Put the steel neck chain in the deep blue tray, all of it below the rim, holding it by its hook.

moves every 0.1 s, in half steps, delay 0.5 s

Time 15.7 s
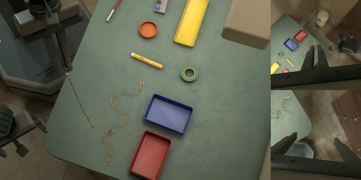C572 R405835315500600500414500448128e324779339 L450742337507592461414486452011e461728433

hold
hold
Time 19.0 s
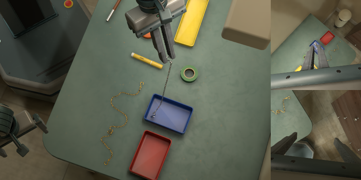C572 R405835315500600500414500448128e324779339 L510770352519592466414499448011e502746452

L506648499513500507500e513572479
L506646499513500507500e510570478
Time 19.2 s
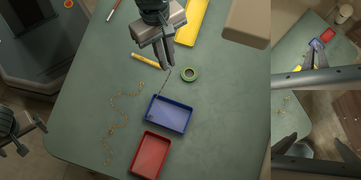C572 R405835315500600500414500448128e324779339 L511782352517594470414499448011e505752451

L506646499513500507500
L504646499513500507500
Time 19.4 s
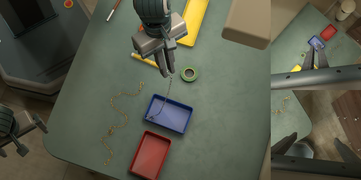C572 R405835315500600500414500448128e324779339 L512794352515595473414499448011e507758451

L504646499513500507500
L506646499513500507500
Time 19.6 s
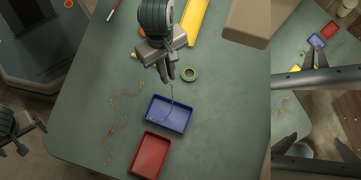C572 R405835315500600500414500448128e324779339 L512806352513596477415500448011e509764450

L507646498513500507500
L507644498513500507500
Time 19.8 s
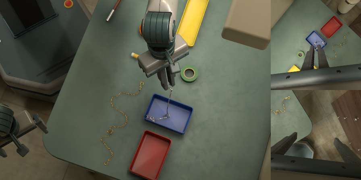C572 R405835315500600500414500448128e324779339 L513819351511598481415500448011e510769448

L506634499511500507500
L504618499509500504500
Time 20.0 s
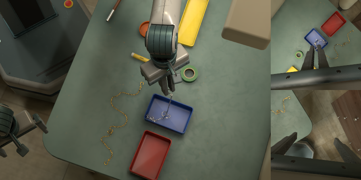C572 R405835315500600500414500448128e324779339 L513831351509598485415500448011e510775446

L502590500507500504500
L501562502
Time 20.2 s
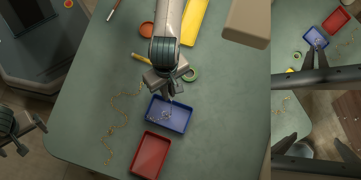C572 R405835315500600500414500448128e324779339 L514843351507599489415500448011e509782444

L501532502
L500514502
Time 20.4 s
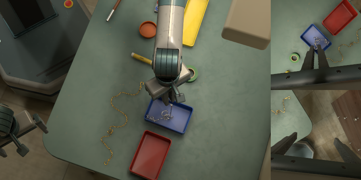C572 R405835315500600500414500448128e324779339 L515855350505600493415500448011e508788441

hold
hold
